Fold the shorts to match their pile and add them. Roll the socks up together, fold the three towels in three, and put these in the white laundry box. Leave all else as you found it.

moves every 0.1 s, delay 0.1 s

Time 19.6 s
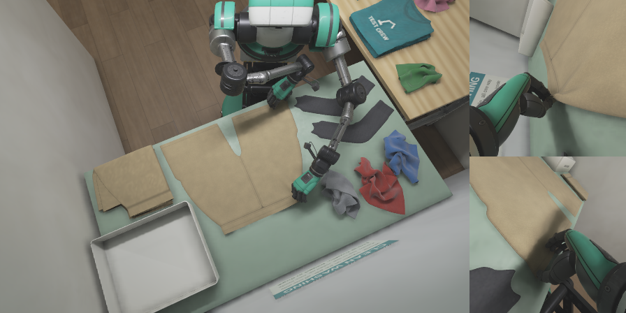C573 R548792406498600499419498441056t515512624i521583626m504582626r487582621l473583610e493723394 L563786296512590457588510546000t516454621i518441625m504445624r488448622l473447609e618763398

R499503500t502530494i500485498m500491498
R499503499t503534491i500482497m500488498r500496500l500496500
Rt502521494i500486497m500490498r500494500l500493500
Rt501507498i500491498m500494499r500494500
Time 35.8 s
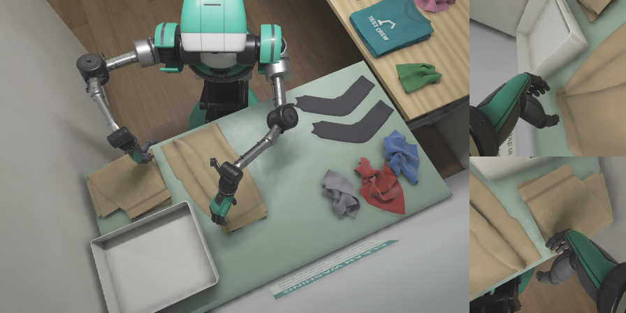C573 R410765338538577551455563437060t515509624i521584625m504585625r487584622l472587609e360723405 L487764279532593480573489568059t515490624i521416625m504416625r487415622l472413609e541745364

hold
hold
hold
hold
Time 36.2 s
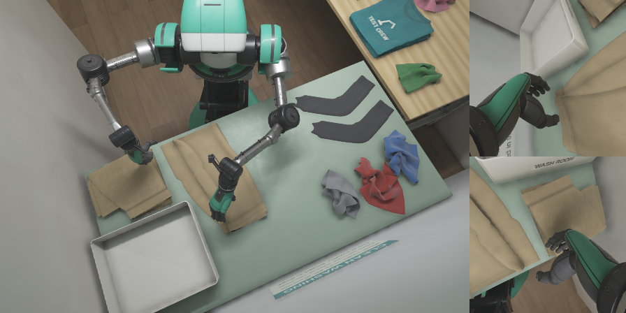C573 R410763337533580551456561434060t515509624i521584625m504584625r487584622l472587609e362721403 L486763281531593482570490570059t515490624i521416625m504416625r487415622l472413609e542745364

R501499501
L500499501
hold
hold
L500499500
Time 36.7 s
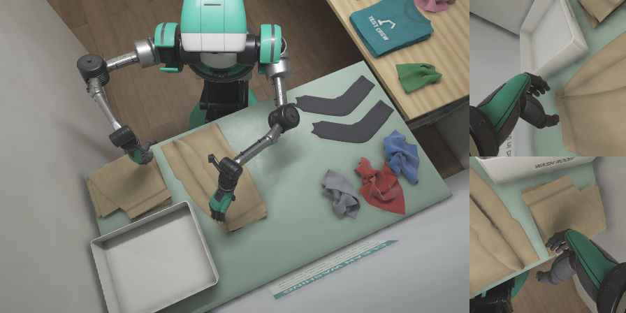C573 R411763337533580550456561434060t515509624i521584625m504584625r487584622l472587609e362721403 L486762282531593482570490570059t515490624i521416625m504416625r487415622l472413609e542745364

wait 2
R489501494496497502500 L497502514501501502500t500493500i500505500m500506500r500506500l501507500
R479502489492495504500 L494505527502502504500t500487500i500511500m500511500r500511500l501512500
R475503487489493505500 L492508533503502506500t500487500i500512500m500512500r500512500l500513500
R476503487489493505500 L492508533503502506500t500489500i500512500m500512500r500512500l500512500
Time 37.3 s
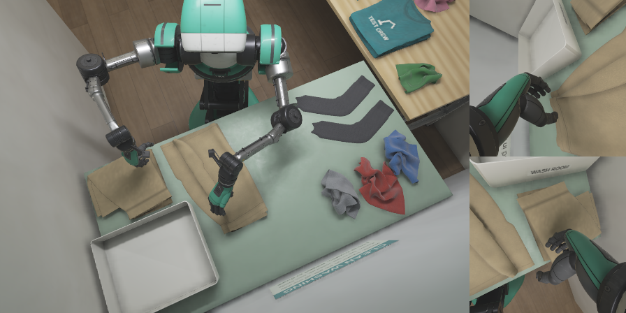C573 R406763335530583547457556429060t515509624i521584625m504584625r487584622l472587609e361722404 L485763287528594483572491569048t515484624i521421626m504421625r487421622l473420609e545748364

R477505487489493505500 L491508532504502506500t500491500i500513500m500512500r500512500l500512500
R477506488489493505500 L492508530504502505500t500491500i500508500m500508500r500507500l500505500
R479506490489493505500e494504513 L492509529504501505500t500497500i500506500m500506500r500505500l500505500
R481506491489493505500e494503513 L492508529503501506500t500496500r500503500
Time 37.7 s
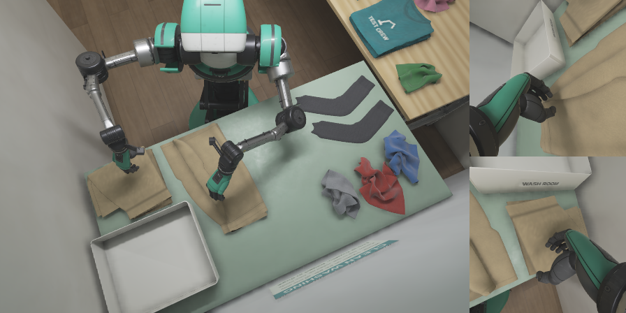C573 R396765329519591536461541417060t515509624i521584625m504584625r487584622l472587609e358724408 L481767300520597486574494567020t515471624i521436626m504436626r487435622l472434609e551755367

R483506492489493505500 L491508529503502506500t500498499i500503499
R484508493489493505500 L492509527503502506500t501489497i500507498m500504499
R485508494489493505500 L491509525503502505500t500498500i500501500m500501500
R486509495490494504500 L491509524504502505500t500494498i500503499m500502499e507510506
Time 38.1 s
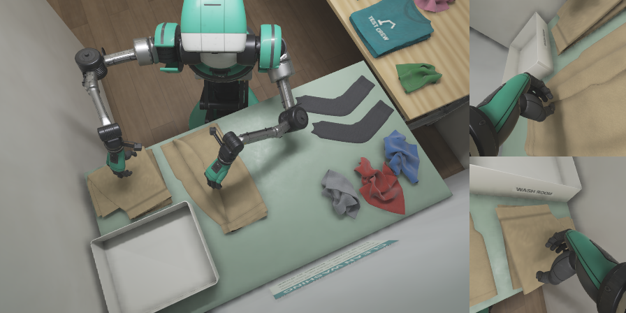C573 R387769324508597522469523408060t515509624i521584625m504584625r487584622l472587609e356726414 L476771313510599490576499565007t516464623i521443624m504440625r487438622l472437609e554761370

R487509495492495503500 L490509525503502504500t499504502i500496501m500498500
R488511495494497502500 L490509525503502503500i500497501
R488513496495497501500 L489510525503501502500i500497501
R489514496495497501500 L489511525503501502500t500501500
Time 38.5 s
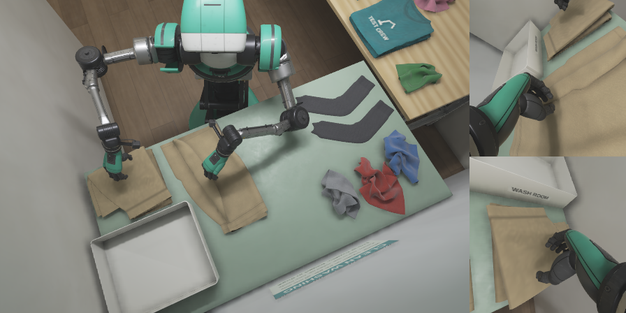C573 R382773321503599512474512404060t515509624i521584625m504584625r487584622l472587609e353729418 L472775323505600493578500563012t515467625i521440625m504439625r487438622l472437609e557765372

R489515496495497501500 L488511525502502501500
R490515497495498501500 L489511524502502501500
R491515498495498501500 L490510521503501502500
R493514498495497501500 L492510518503501502500
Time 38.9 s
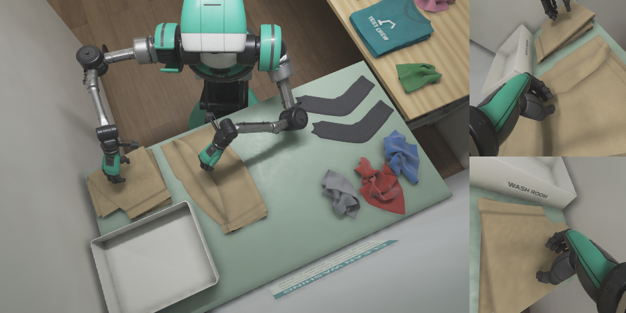C573 R377780320501600505478505403060t515509624i521584625m504584625r487584622l472587609e352732422 L467780333503600496579500561013t515467624i521439625m504439625r487438622l472437609e556769374

R495512498495497501500 L493509514502502502500
R497510500495498501500 L495508510502502501500
R499508500 L497507507502501501500
R500506500 L498506504
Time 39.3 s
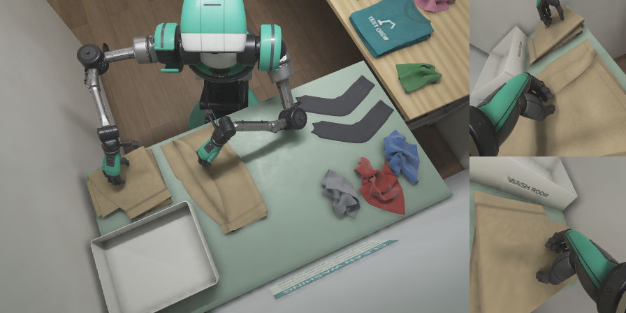C573 R375784319500600498482498402060t515509624i521584625m504584625r487584622l472587609e352734425 L464783338501600500580500559013t515467624i521439625m504439625r487438622l472437609e556773376

R500507500 L498506502
R500508501 L498506501
R499510501 L498505501
R499511501 L499504501
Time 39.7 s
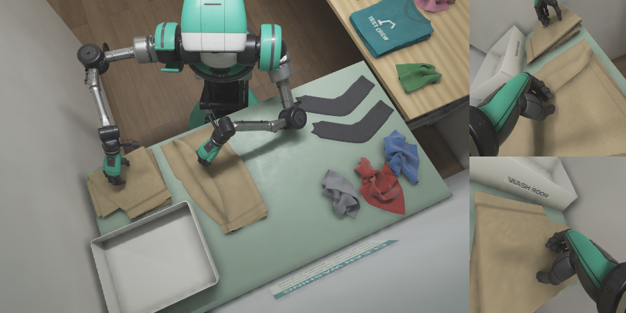C573 R375785318500600498482498402060t515509624i521584625m504584625r487584622l472587609e351734425 L464786339500600500580500559013t515467624i521439625m504439625r487438622l472437609e556774377

L499504500
R499511501 L498504499
Rt501501501
hold
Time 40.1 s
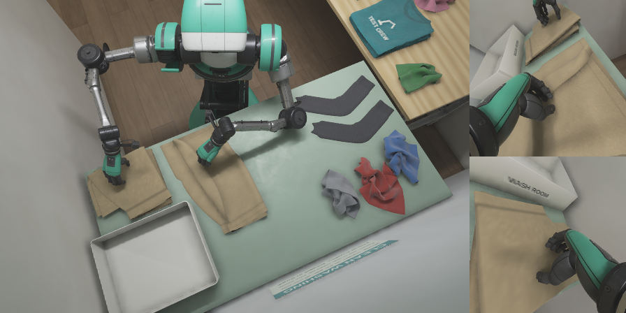C573 R375785318500600498482498402061t515509624i521584625m504584625r487584622l472587609e352734425 L463787340500600500580500559013t515467624i521439625m504439625r487438622l472437609e556775377

hold
hold
Rt501502500
L499500498
hold
hold
Rt502502501
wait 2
R499509501m500500501
R500506500
R500504500t502502500
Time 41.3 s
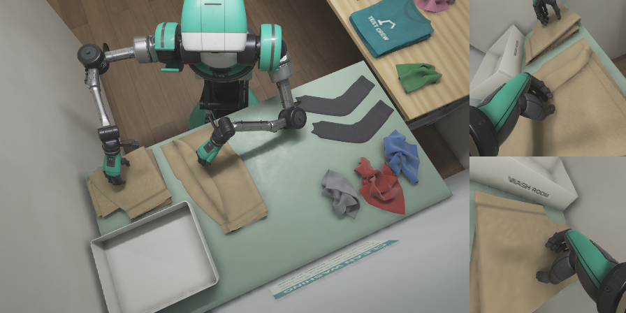C573 R375785318500600499482499402060t515509625i521584625m504584625r487584622l472587609e352734424 L463787339500600500580500559013t515467624i521439625m504439625r487438622l472437609e556775377

R500503500 L499500499
R501503501
R501503501500501500500m500501500
R502503502500502500500
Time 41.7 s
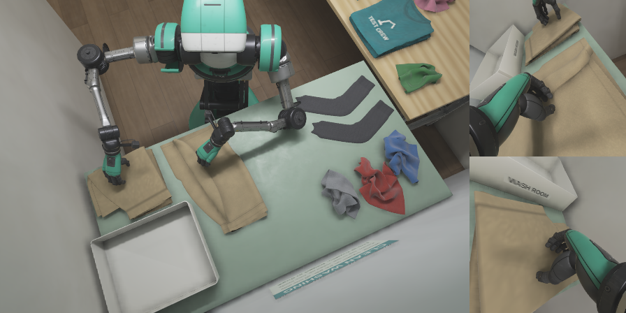C573 R375785318500600498482498402060t515509625i521584625m504584626r487584622l472587609e352734425 L463787339500600500580500559013t515467624i521439625m504439625r487438622l472437609e556775377

R503503503500503500500
R505503503
R505503503500502500500
R505503503500502500500t503499500m500499500
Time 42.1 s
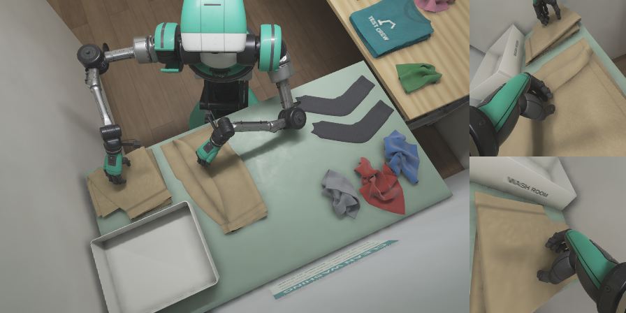C573 R377785319500600498479498402058t514512624i521584625m504585626r487584622l472587609e351734425 L463787339500600500580500559013t515467624i521439625m504439625r487438622l472437609e556775377

R504503503500503500500
R504503503t504497500
R504503503500502500500
R504503503500502500500t503496500
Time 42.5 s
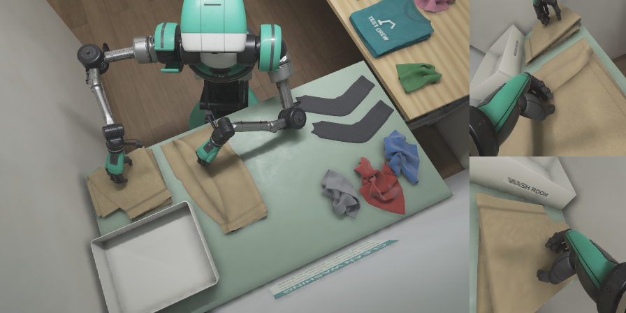C573 R378785320500600498476498403057t515512624i521584625m504584626r487584622l472587609e351734425 L463787339500600500580500559013t515467624i521439625m504439625r487438622l472437609e556775377

R504503503500503500500
R504503503t502496500
R504503503500502500500
R504503503500502500500m500500499
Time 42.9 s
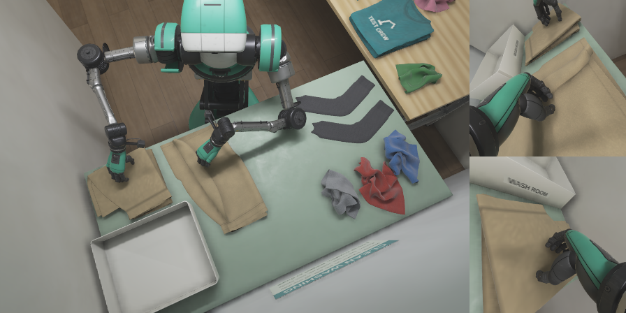C573 R380785321499600498474498404059t516510624i521584625m504584626r487584622l472587609e351734425 L463787339500600500580500559013t515467624i521439625m504439625r487438622l472437609e556775377

R504503502501503500500
Rt501497501
R501503501500501500500
Rm500500501
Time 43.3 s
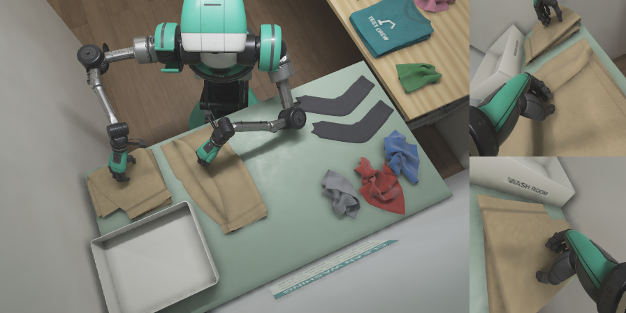C573 R381785322499600498471498404060t516509624i521584625m504584625r487584622l472587609e352734425 L463787339500600500580500559013t515467624i521439625m504439625r487438622l472437609e556775377

Rt501498500
Le502496499
Le508486495
Rt500497500 L499500500e514475491
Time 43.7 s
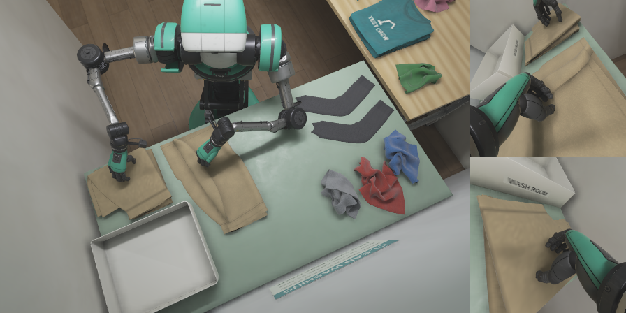C573 R381785322500600498471498404060t516509625i521584625m504584626r487584622l472587609e352734425 L463788339500600500580500559013t515467624i521439625m504439625r487438622l472437609e556774377

Le516469490
Le515467491
Le513467493
L500500501e510468494
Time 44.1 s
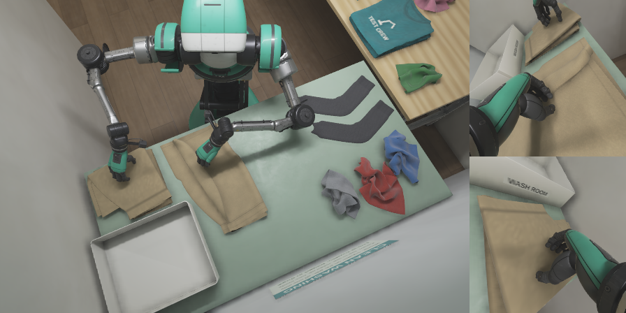C573 R381785322500600498471498404060t515509625i521584625m504584626r487584622l472587609e352734425 L463788339500600500580500560013t515467624i521439625m504439625r487438622l472437609e562763373

Le507478496
hold
hold
Rt500498500
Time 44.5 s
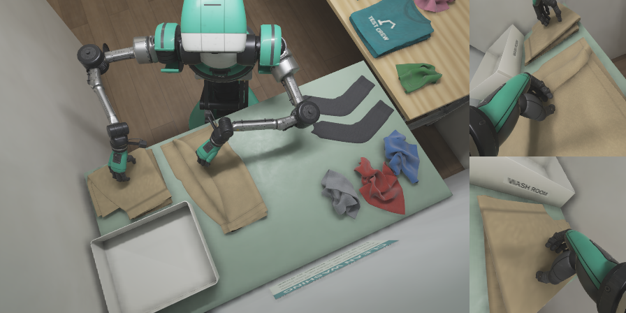C573 R381785322500600498471498404060t515509625i521584625m504584626r487584622l472587609e352734425 L463788339500600500580500560013t515467624i521439625m504439625r487438622l472437609e565754372

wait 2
R500501501t499498500 L499503500
R500499501 L499505500
R500497501 L499507499
R500495501 L499506499
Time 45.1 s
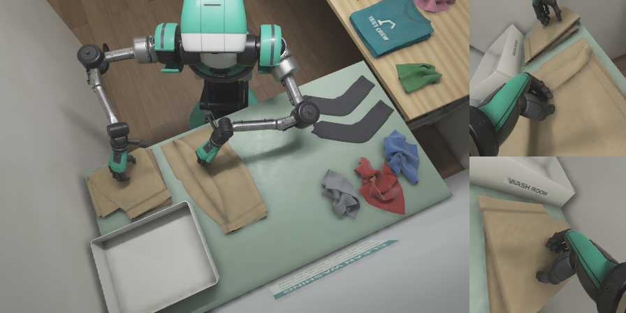C573 R381784322500600498471498404060t515509625i521584625m504584626r487584622l472587609e351735425 L463789339500600500580500560013t515467624i521439625m504439625r487438622l472437609e565754372

R500494500t500501500 L499505500
R500493500t500498500i500503500m500503500r500504500l500503500 L499503500
R499493500500501500500t500493500i500509500m500509500r500509500l501505499 L497502499
R498492500499502500500t500487500i500513500m500514500r500514500l501509497 L495501498
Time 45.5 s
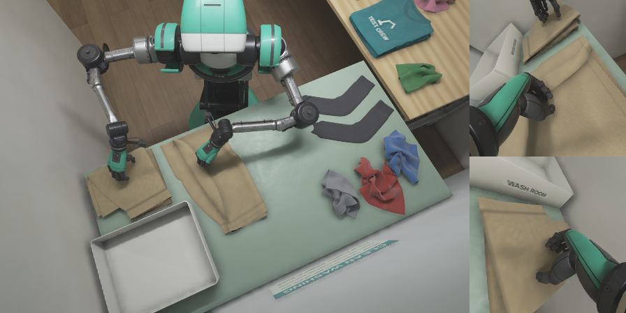C573 R381782322500600498471498404062t515508625i521585625m504585626r487585622l472588609e351734425 L462791339500600500580500560013t515467624i521439625m504439625r487438622l472437609e564755372

R497492499499503500500t500484499i500513500m500517500r500516499l500512495 L492500497
R496491498499503501500t500487498i500510499m500513499r500510499l499511495 L490500496
R494491497499503501500i500506499r500507500l499508496 L487500496
R493491497499503501500i500505499r500504500 L486500495
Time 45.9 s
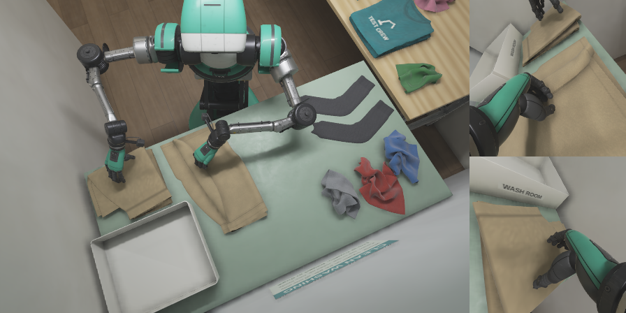C573 R380779321499600497467497405096t515491624i521601625m504603626r487603621l472601604e352734425 L459791337500600500580500560013t515467624i521439625m504439625r487438622l472437609e561756371

R493492497499503500500m500501500 L485500495
R493493497499503500500 L485500495
R492494497499505500500 L485499495
R492494498499507501500 L485499495
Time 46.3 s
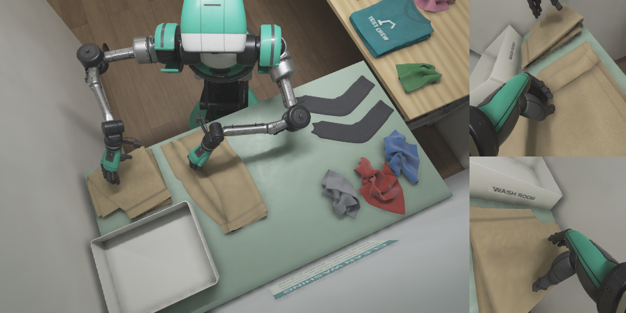C573 R377776320499600495463495407096t515488623i521606624m504606625r487607622l472605602e352733425 L453791335500600500580500560013t515467624i521439625m504439625r487438622l472437609e555756368

R492495498499508501500e500495497 L485500495
R491496498499509501500 L485500494
R490496498499509501500 L484499494
R489497499499508501500 L483500495
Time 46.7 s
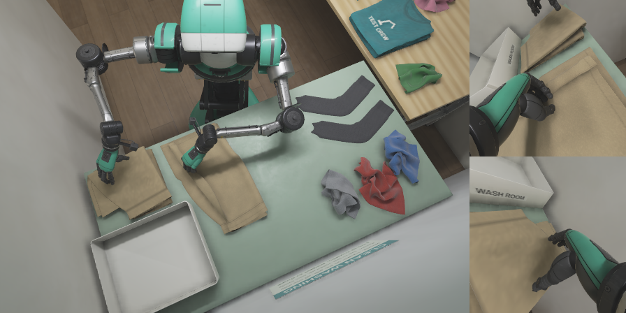C573 R373774319497600494453493412096t515488623i521606624m504606625r487607622l472605602e352732423 L447791333500600500580500560013t515467624i521439625m504439625r487438622l472437609e549755367

R488496499499508501500 L483500495
R487497499499508501500 L483500494
R487497499499509501500 L484499494e484495497
R487498500499509501500 L484499495
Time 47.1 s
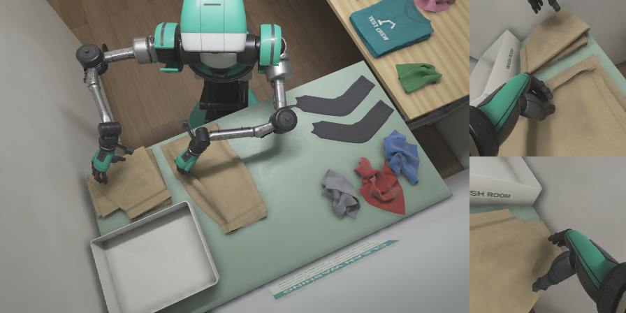C573 R369772318496600493445492417096t515488623i521606624m504606625r487607622l472605602e352732423 L441791331500600500580499560012t515467624i521439625m504439625r487438622l472437609e542755365

R485500500499508501500 L484500495
R482501501499508501500 L483500494
R479503502499509501500 L483500494
R478504503499509501500 L482499494
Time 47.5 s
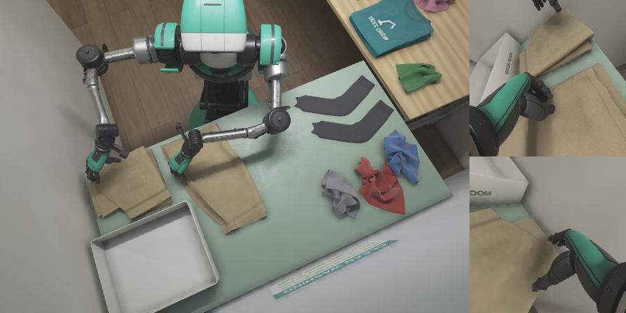C573 R362772318493599492434490426096t515488623i521606624m504606625r487607622l472605602e352732422 L433791328500600500580500560012t515467624i521439625m504439625r487438622l472437609e535754365

R477504504500509501500 L483499495
R478504504500508500500 L485499495
R481504502500509500500 L489499496
R485504501499508501500 L493499497
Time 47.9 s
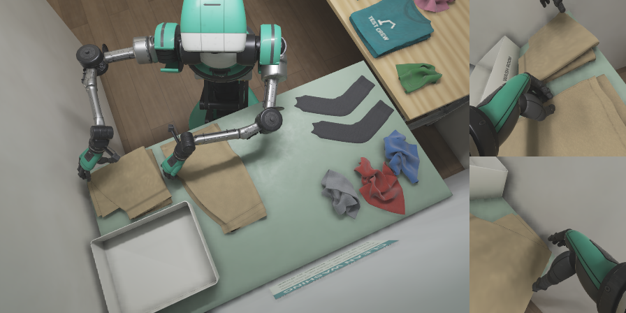C573 R352774319492599493425489434096t515488623i521606624m504606625r487607622l472605602e352733423 L427791326500600500580500560012t515467624i521440625m504439625r487438622l472437609e527753365

R490503499499505501500 L497496499
R493502499 L500493499
R495501498500501500500 L501488499
R496502498 L502484498
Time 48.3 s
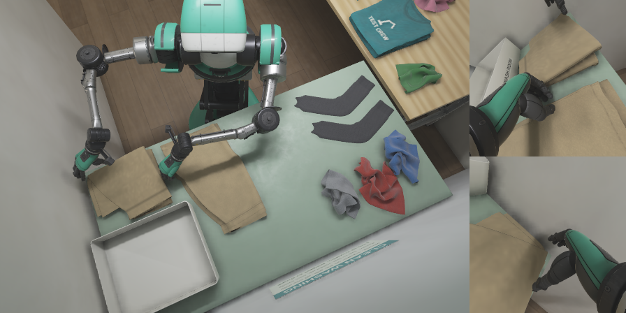C573 R347776319491599493420488441096t515488623i521606624m504606625r487607622l472605602e352733423 L425789325500600500580500560012t515467624i521440625m504439625r487438622l472437609e525752365

R498502499 L503480498
R499501500 L504479498
R499500500 L502485499
hold
